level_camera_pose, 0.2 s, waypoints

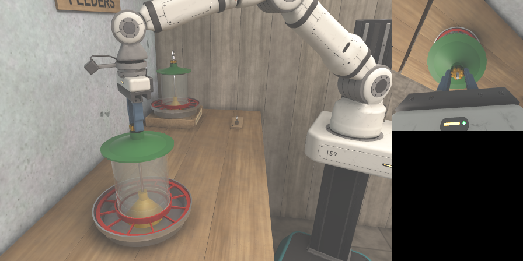R -152 235 639, -2 100 1, -49 -1 87, 31. Base. Camera 1296, 0 37 93, 100 1 0
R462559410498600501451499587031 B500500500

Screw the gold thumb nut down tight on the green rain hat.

R462559410498600500433499574044 B501500500
